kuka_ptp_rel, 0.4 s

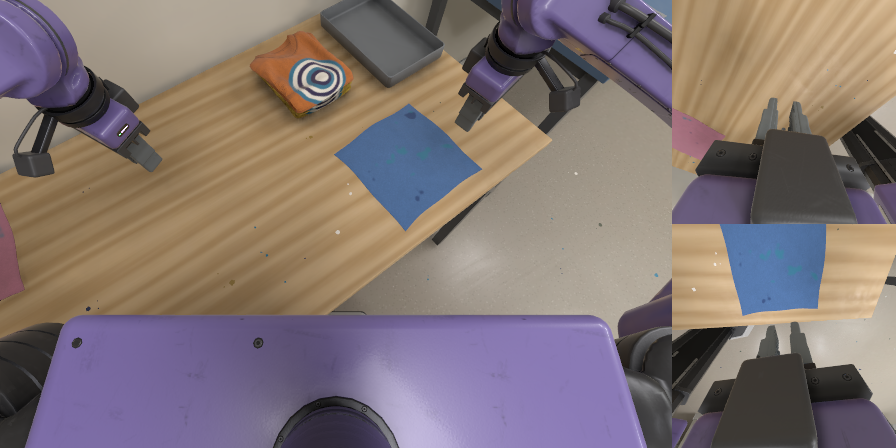R joints 80 58 112 116 -48 -127 56, 466 -222 233, 9 0 -100, 71 -70 7, 20. L joints 116 83 75 132 -46 -114 57, 387 298 233, 9 0 -100, -49 -87 -4, 20. Torso joints 741. Base. Head 0 68. Camera 105 -1 652, 37 0 -93, 0 -100 0

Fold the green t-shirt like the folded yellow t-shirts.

R: PTP_REL {A1 0.02, A2 0.10, A3 0.14, A4 0.24, A5 0.09, A6 0.07, A7 -0.37}
L: PTP_REL {A1 0.33, A2 0.45, A3 0.15, A4 0.50, A5 0.41, A6 -0.50, A7 0.35}
SET_base({forward -0.8, left -0.1, turn_left 12.22})
